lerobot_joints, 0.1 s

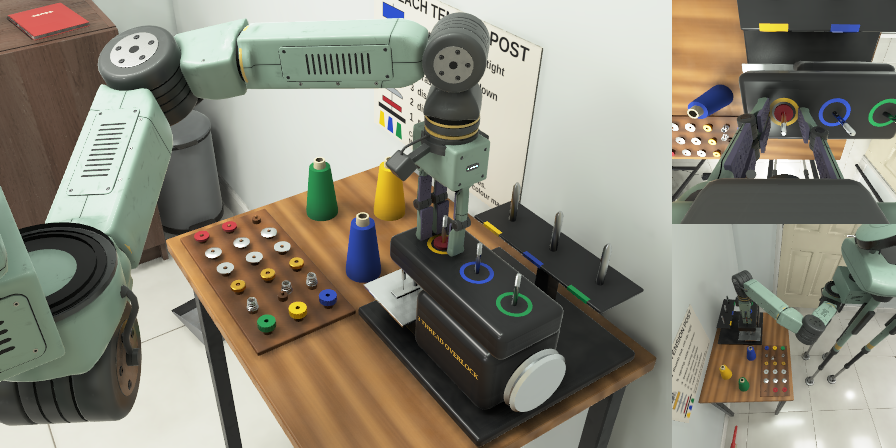R joints -61 108 80 103 70 95 136, 700 49 162, 0 0 -100, -1 -100 0, 36. Torso joints 579. Base. Camera 220 -506 715, 40 70 -59, 85 -52 -3
{"j1.pos": -60.5, "j2.pos": 107.8, "j3.pos": 80.3, "j4.pos": 103.3, "j5.pos": 70.4, "j6.pos": 94.9, "j7.pos": 135.6, "grip.pos": 30, "t1.pos": 578.9, "forward.pos": 0.0, "left.pos": 0.0, "turn_left.pos": 0.0}

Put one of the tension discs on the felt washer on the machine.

{"j1.pos": -60.5, "j2.pos": 109.2, "j3.pos": 78.7, "j4.pos": 101.7, "j5.pos": 68.7, "j6.pos": 96.5, "j7.pos": 134.8, "grip.pos": 30, "t1.pos": 579.0, "forward.pos": 0.0, "left.pos": 0.1, "turn_left.pos": 0.0}
